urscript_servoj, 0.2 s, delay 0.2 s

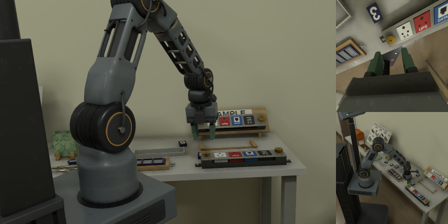R joints -7 20 118 -1 36 158, 466 51 117, 9 1 -100, 50 -87 4, 45. Torso joints 490. Base. Camera -324 -649 458, 65 72 -24, 73 -68 -6
servoj([-0.1279, 0.3573, 2.0682, -0.0095, 0.6238, 2.7552])
rq_move(133)
set_torso([0.490])
set_base([0.000, 0.000, 0.0000])

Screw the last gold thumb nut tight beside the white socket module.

servoj([-0.0763, 0.0320, 2.3804, -0.0034, 0.3856, 2.6999])
set_base([0.000, 0.000, -0.0001])
